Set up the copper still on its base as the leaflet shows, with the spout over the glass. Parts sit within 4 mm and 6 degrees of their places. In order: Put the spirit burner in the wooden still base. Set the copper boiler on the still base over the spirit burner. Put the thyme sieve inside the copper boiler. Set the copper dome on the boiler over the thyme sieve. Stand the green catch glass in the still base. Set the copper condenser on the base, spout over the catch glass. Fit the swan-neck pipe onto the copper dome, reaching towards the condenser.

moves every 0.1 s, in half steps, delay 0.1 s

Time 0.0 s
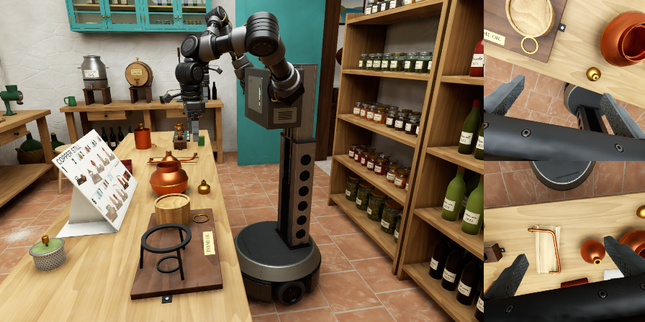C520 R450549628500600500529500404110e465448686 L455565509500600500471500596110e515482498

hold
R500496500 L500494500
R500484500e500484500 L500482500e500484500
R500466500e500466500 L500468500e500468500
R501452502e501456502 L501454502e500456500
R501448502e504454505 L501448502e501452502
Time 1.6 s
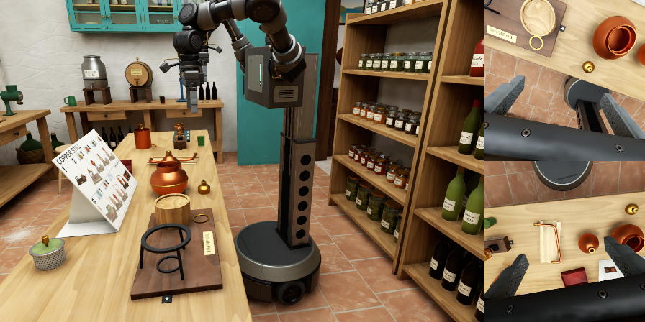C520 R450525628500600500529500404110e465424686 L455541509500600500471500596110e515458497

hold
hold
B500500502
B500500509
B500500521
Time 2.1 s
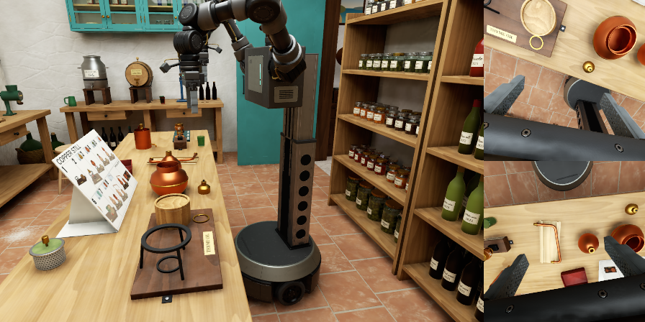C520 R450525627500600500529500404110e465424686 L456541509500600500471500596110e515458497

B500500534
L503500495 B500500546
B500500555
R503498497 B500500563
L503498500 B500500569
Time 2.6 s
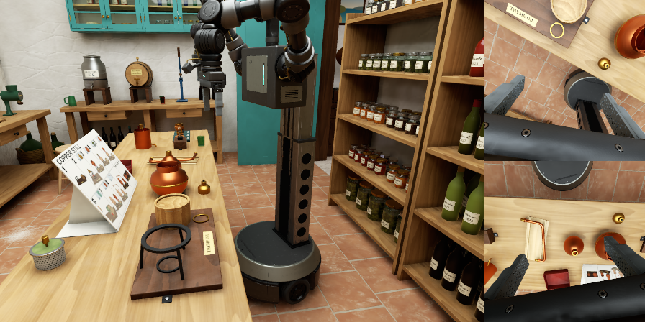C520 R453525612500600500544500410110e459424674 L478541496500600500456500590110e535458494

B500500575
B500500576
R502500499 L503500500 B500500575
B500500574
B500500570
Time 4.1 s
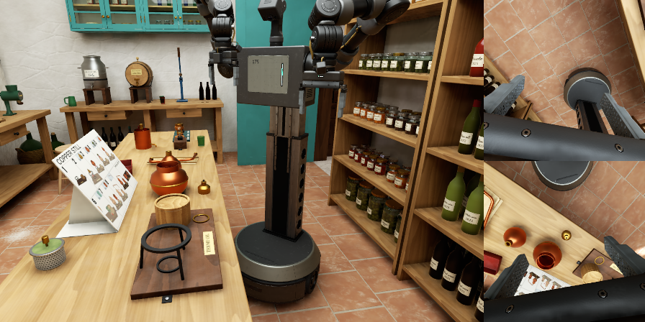C520 R479525569500600500584500445110e454424623 L560541481500600500416500555110e613458511

hold
R499508498500504500460
R495520494500508500460e482516482
R488536489500514500460e469528464
R483552483500522500460e471534454
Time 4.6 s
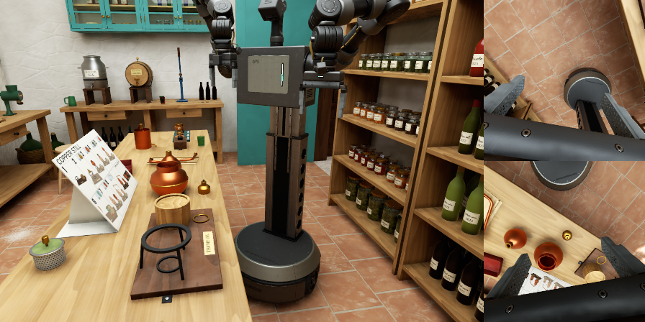C520 R479528568500600500581500442095e452426621 L560541481500600500416500555110e613458510

R479572479500530500460e479540445
R478586474500534500473e482548439
R479588473500536500500
R477590473500538500500e468570435
R477592473498538501500e456580437
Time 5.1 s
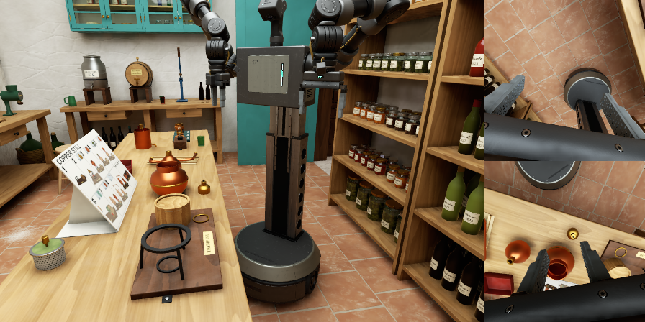C520 R473548562500600501561500421046e446437606 L560541481500600500416500555110e613458510

R474592473497538500500e453588443
R474590473497538500500e457590450
R475588474500538500500e467588455
R477590473500538500500e468598459
R477592473498538501500e472596464
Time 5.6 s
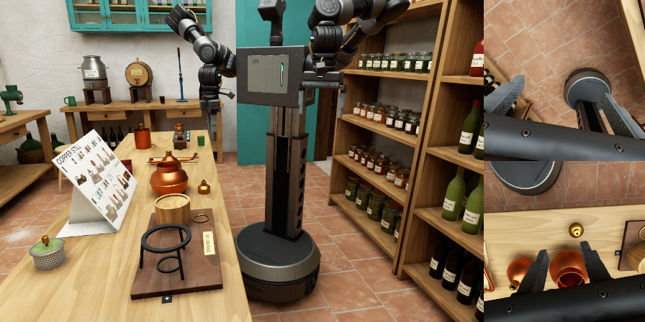C520 R467573554501600501530500405046e435460592 L560541481500600500416500555110e613458510

R477590473498538501500
R477590473498536501500e483590475
R477590473500536500500e480600480
R478586474500536500500
R478576477498532501500
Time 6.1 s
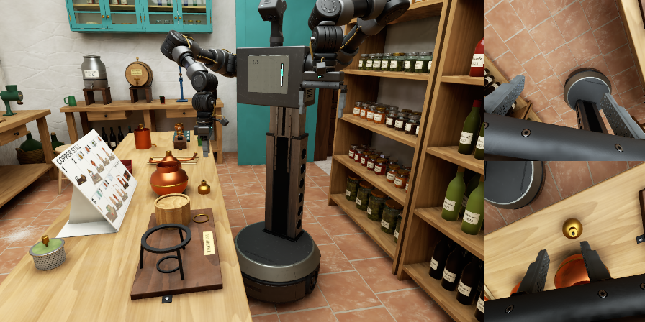C520 R460597547500600501496501400046e429486584 L560541481500600500416500555110e613458511

R484564482498526501500
R490542488497518500500
R493524492497510500500
R496510495500506500500
R500502500500502500500
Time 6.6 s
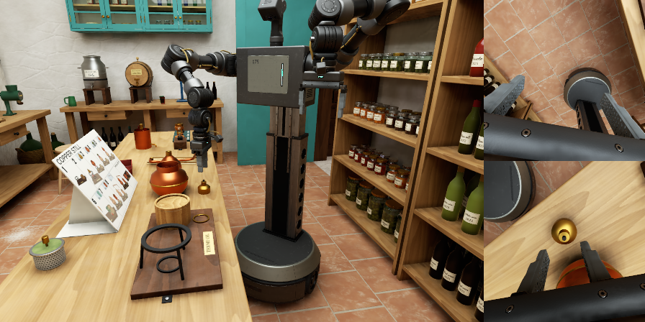C520 R457610543500600500478500403046e429500581 L560541481500600500416500555110e613458510

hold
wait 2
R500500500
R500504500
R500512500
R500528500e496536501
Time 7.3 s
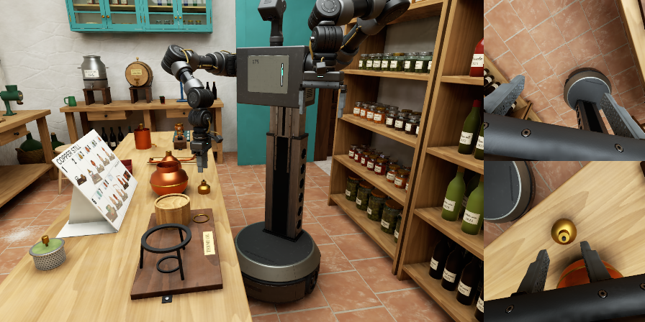C520 R457610543500600500477500403046e429500581 L560541481500600500416500555110e613458510

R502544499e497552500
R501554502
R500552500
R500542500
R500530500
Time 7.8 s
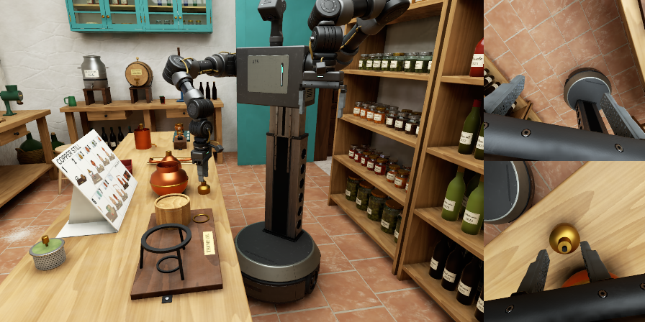C520 R457621543500600500477500403046e429511581 L560541481500600500416500555110e613458510

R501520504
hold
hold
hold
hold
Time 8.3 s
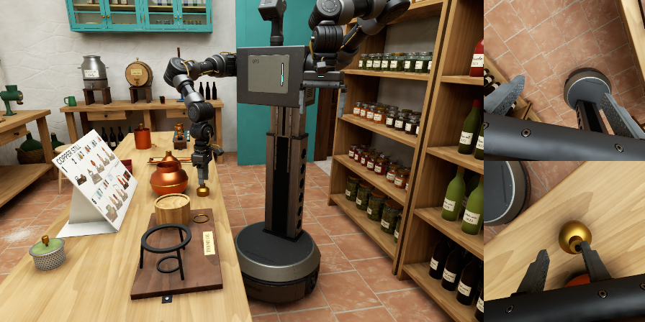C520 R457623542499600497477497403047e429513581 L560541481500600500416500555110e613458510

R500512506
R500502506
R501482504
R501462502
R499450490504500499500
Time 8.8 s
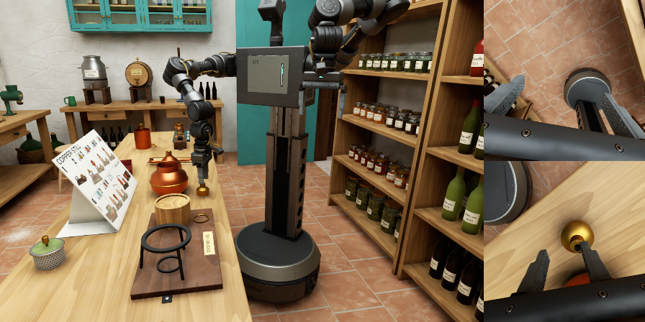C520 R457621542500600499477499403046e429512581 L559542481500600500416500555110e613458510

R500454482504500499500
R500470479506500500500
R499488480
hold
R499500498502500499500
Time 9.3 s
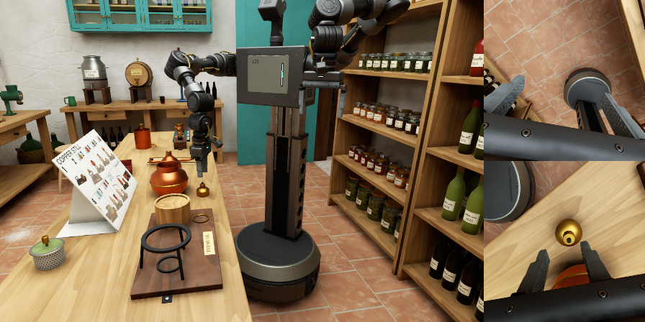C520 R457613538500600502477502403046e432506579 L560541481500600500416500555110e613458511

hold
hold
R500506497498500501500
R499516493
R499530493496500501500
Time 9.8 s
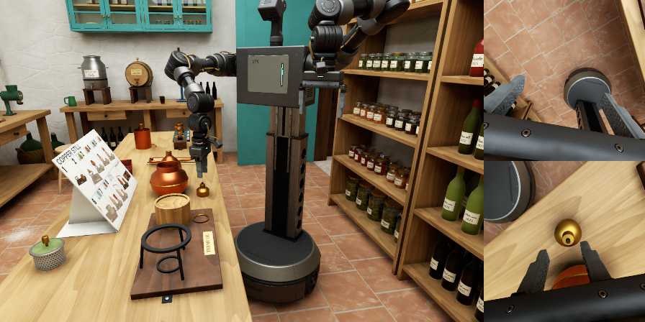C520 R457614538500600502477502403046e432506579 L560541481500600500416500555110e613458510

R500540494494500500500
R500542497
R499538498498500501500
R500530500
R500518500
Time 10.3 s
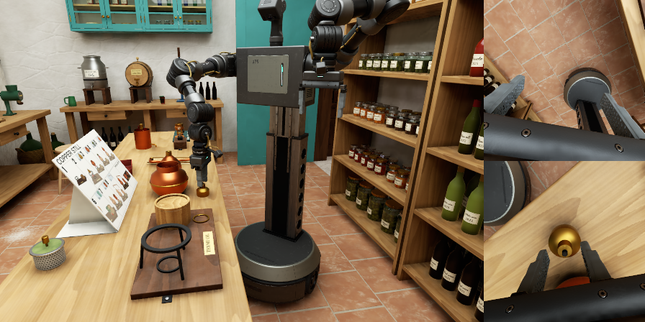C520 R457624537500600500477500403046e434514578 L560541481500600500416500555110e613458510

R500508500
hold
hold
R500500500
R500500500500500500460
R500500500500500500460
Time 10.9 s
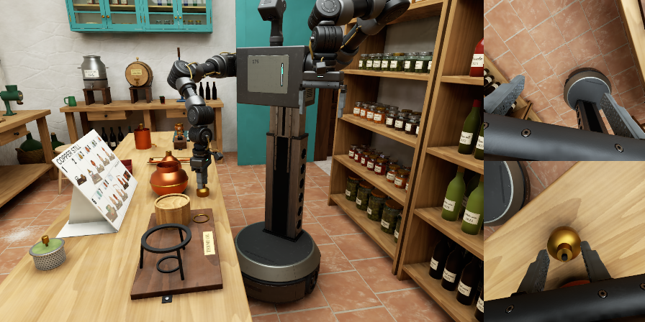C520 R457625537500600500477500403046e434516578 L560541481500600500416500555110e613458510

R500500500500500500460
R498500501500500500465
hold
hold
R500498500
R500490500
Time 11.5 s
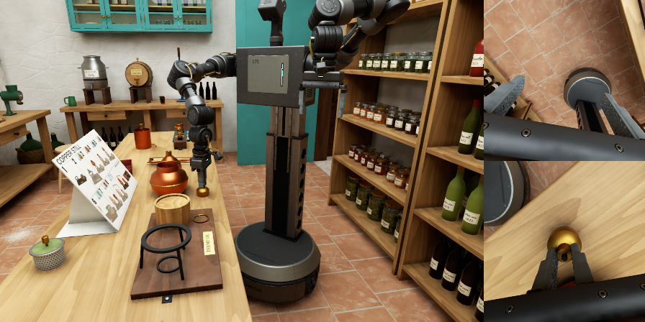C520 R457625537500600500477500403021e434516578 L560541481500600500416500555110e613458510

R500476500
R497454500
R494432500500502500500
R483412499500506500500
R470400499500510500500
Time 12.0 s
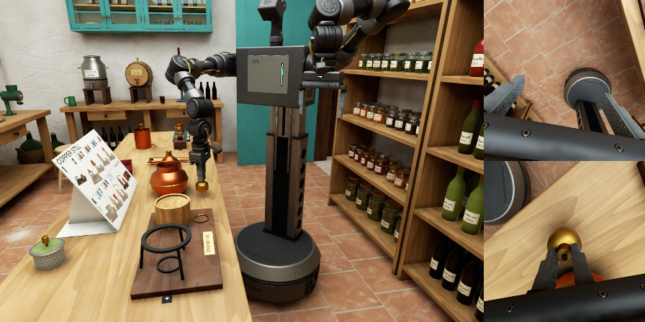C520 R456616536499600500477500403021e432509579 L560541481500600500416500555110e613458510

R458396497500514500500
R451400495500516500500
R434418494500522500500
R420440493502528499500
R414466492502528499500
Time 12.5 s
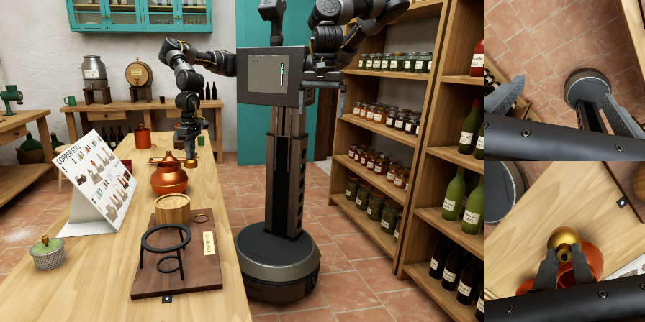C520 R444591535499600499464499407021e425491586 L560541481500600500416500555110e613458510

R424486491500524500500
R447496493498518501500
R468498496498512501500
R487498500
R496498501
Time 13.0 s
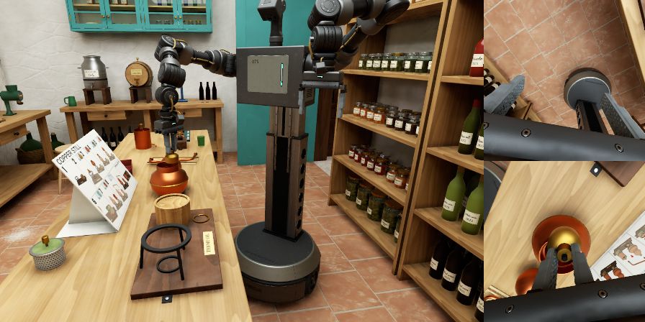C520 R427587533500600500446500416021e420490589 L559541481500600500416500555110e613458510

hold
hold
hold
B505500504
B515500510
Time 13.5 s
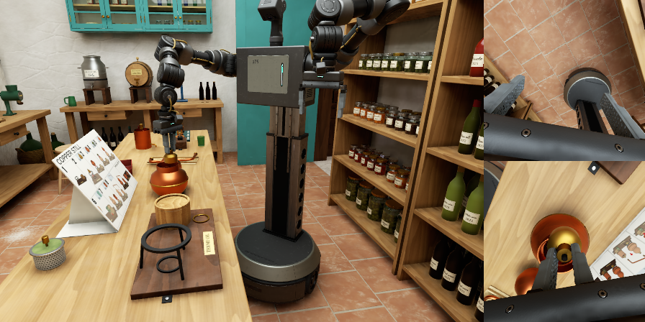C520 R427587533500600499446499416021e420490590 L560541481500600500416500555110e613458510

B526500518
B536501525
L498506491 B544501531
R502502493 B551502535
B557502539
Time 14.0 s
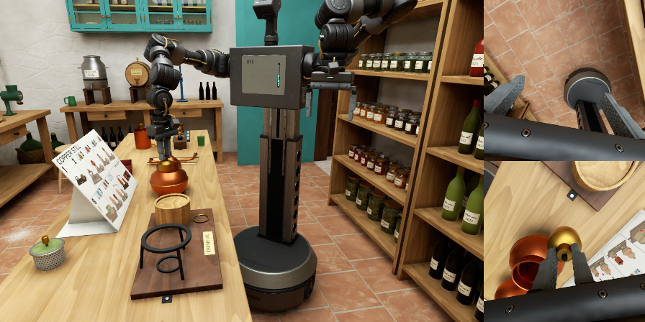C520 R427587508500600499453499412021e416490567 L564541467500600500412500547110e614458503

L503500500 B561502542
B563503543
B563503544
B564503543
B560502539
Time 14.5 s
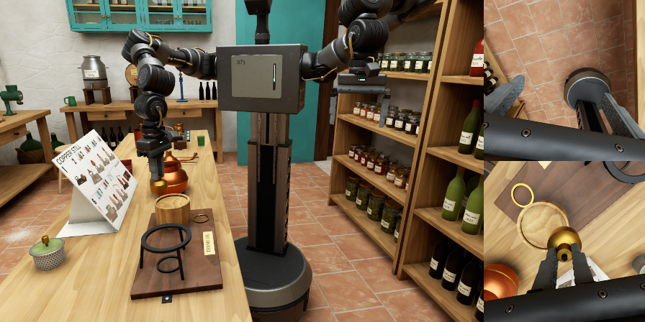C520 R434587460500600500468500405021e414490518 L576541443500600500405500532110e620458487

B555502537
B548502533
B541501528
B532501521
R500496506 B522501515
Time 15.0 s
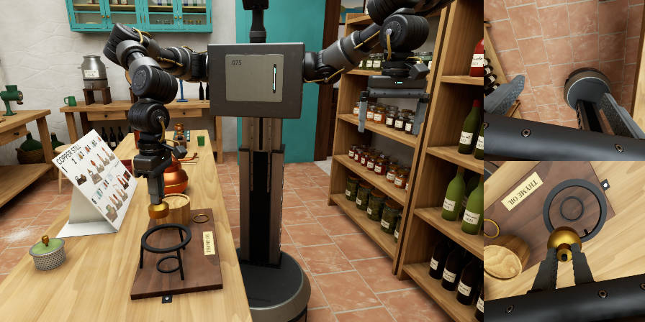C520 R444587424500600500480500402021e417490477 L587542424500600500402500520110e625458473

R497496505 L497496503 B511501508
B503500505
B499500510
B499500515
R504498502 B500500511
